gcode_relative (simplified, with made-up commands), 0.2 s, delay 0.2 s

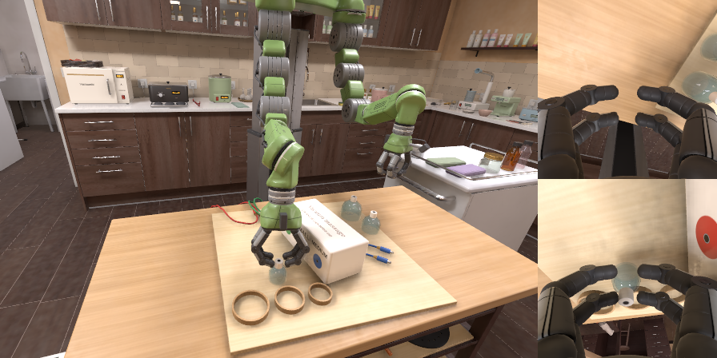R 581 -531 41, 22 -14 -97, 54 84 -1, 21, tips 18 -18 131, 18 19 130, -18 19 130, -18 -19 131. L 530 -4 127, 0 0 -100, 0 -100 0, 20, tips 18 18 130, 18 -18 130, -18 -18 130, -18 18 130. Base. Camera 947 -859 479, -72 56 -41, 60 80 5

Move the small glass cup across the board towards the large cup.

T1 G91 G1 X0.0 Y0.0 Z0.0 A0.0 B0.0 C0.0 S9.8
T1 M100 (thumb) 0.0 3.2 0.1
T1 M100 (index) 0.0 -2.9 0.0
T1 M100 (middle) 0.0 0.5 0.2
T1 M100 (ring) 0.0 -2.3 0.1
T2 G91 G1 X0.0 Y0.0 Z0.0 A0.0 B0.0 C0.0 S20.0
